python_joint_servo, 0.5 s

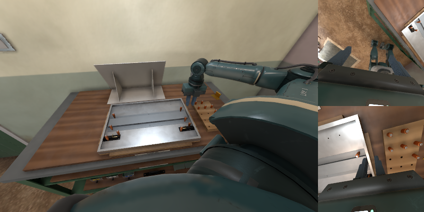R joints 83 95 -87 110 89 -85 47, 339 -477 95, 1 0 -100, -51 -86 0, 21. L joints 150 55 -112 110 -49 105 -126, 333 249 372, 0 0 -100, 0 -100 0, 110. Torso joints 390. Base. Head -39 42. Camera 94 -53 485, 58 -47 -67, -63 -78 0
right.servo_j([1.446, 1.651, -1.526, 1.926, 1.551, -1.488, 0.813])
right.gripper.move(0.021)
left.servo_j([2.617, 0.958, -1.962, 1.925, -0.862, 1.835, -2.196])
left.gripper.move(0.110)
torso.move(0.390)
base.move(0.000, 0.000, 0.000)
head.move(-0.680, 0.731)

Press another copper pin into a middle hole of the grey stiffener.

right.servo_j([1.524, 1.922, -1.615, 1.897, 1.557, -1.478, 0.512])
left.servo_j([2.617, 0.959, -1.965, 1.928, -0.864, 1.832, -2.196])
torso.move(0.391)
head.move(-0.678, 0.729)
